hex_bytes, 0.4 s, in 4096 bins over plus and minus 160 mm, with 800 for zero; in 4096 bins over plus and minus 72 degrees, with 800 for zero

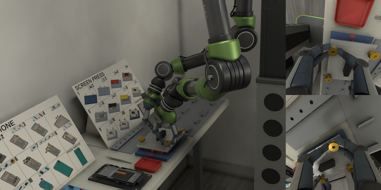R -4 733 1543, 2 100 0, 81 -2 58, 15, tips 0 -18 145, 12 14 145, -12 15 146. L 37 732 1380, 0 100 -1, -90 1 43, 16, tips 0 18 145, 12 -15 146, -12 -15 146. Base. Camera 1599, -3 36 93, 100 8 0

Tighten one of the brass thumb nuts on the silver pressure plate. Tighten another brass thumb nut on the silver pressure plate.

7FA8008048057F8974FA58006F48798008C78518008BE84E7F48077FF8027FB971FA48008E386280077F83280077F831800800800
